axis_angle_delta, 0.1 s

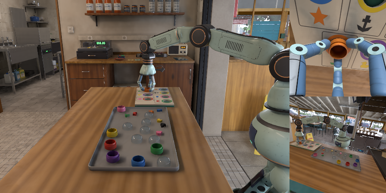R 647 -228 35, 1 0 -100, 0 100 0, 35, tips 0 -24 146, 23 13 147, -22 13 146. Base. Camera 177 991 389, 36 -89 -30, -93 -37 -1

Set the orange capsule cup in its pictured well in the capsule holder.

position: 0.0 0.0 -0.1; rotation: -0.28 -0.96 -0.07 0.1; gripper: 3.9; thumb: 0.0 -0.3 0.0; index: 0.3 0.1 0.0; middle: -0.3 0.1 0.0
